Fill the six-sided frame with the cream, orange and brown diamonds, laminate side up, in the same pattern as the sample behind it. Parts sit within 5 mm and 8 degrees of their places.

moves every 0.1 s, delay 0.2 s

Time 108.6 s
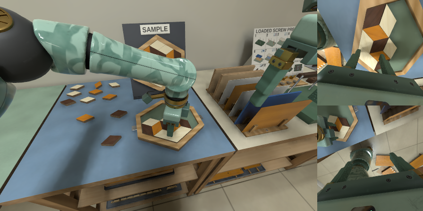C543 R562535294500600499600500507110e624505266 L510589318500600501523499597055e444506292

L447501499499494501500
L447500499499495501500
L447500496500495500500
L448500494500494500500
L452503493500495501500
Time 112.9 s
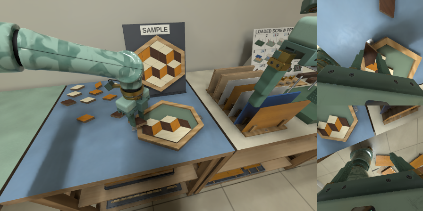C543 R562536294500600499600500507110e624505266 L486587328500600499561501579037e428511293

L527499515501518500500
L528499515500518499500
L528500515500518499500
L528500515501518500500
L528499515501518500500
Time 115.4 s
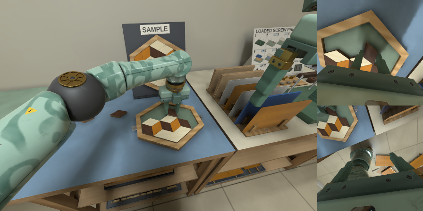C543 R562535294500600499600500507110e624505266 L517594344500600500598500521037e464533295

hold
L500499499
hold
hold
hold
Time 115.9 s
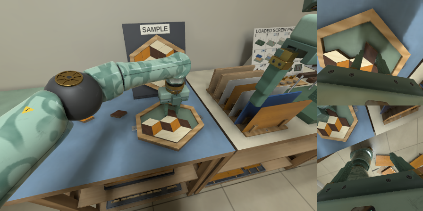C543 R562535294500600499600500507110e624505266 L517595344500600500598500521037e463533296

L500499498500500500518
hold
hold
hold
L499496499
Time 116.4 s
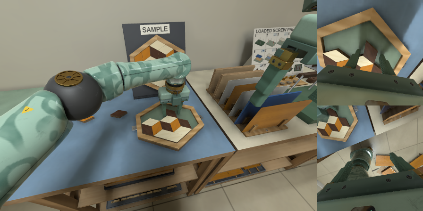C543 R562535294500600499600500507110e624505266 L517595343500600500598500521055e463533296

L497491498
L489486496500499500500
L479484493500497500500
L469487488500495500500
L460491484500493500500
L454495482499493500500
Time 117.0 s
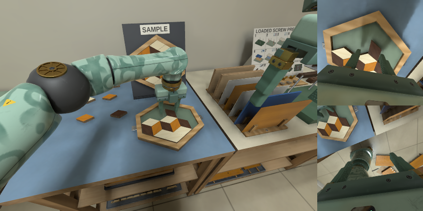C543 R562535294500600499600500507110e624505266 L510589341500600500597500523055e450526297

L452498481499493500500e447485494
L452499481499492500500
L452500481499492500500
L452500481499492500500
L452500481499492500500
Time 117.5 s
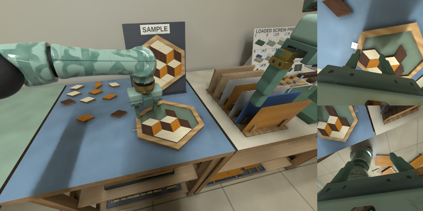C543 R562535294500600499600500507110e624505266 L486587332500600501593499537055e422519294

L452500481499493501500
L452499481499493501500
L452499481499492500500
L452500481500492500500
L456500482500493501500
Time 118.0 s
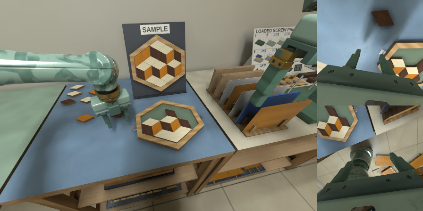C543 R562535294500600499600500507110e624505266 L460587322500600500587500549055e397517282

L462500485499494501500
L471500489499496500500
L480500492499497500500
L488500495
L496500498500499501500
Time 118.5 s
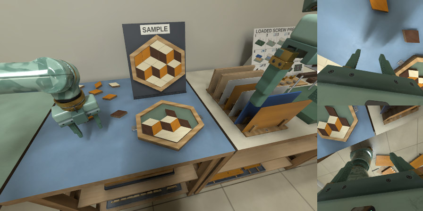C543 R562535294500600499600500507110e624505266 L441587315501600500582499558055e385519270

hold
L500499499
hold
B501502496
B503509485
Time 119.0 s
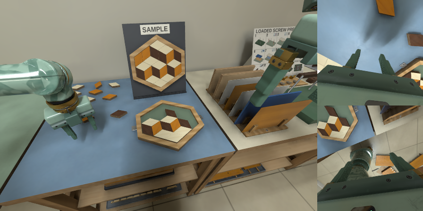C543 R562535294500600499600500507110e624505266 L438587313500600500580500559055e383519268

B507518470
B511527455
B515534443
B517538436
B518540431
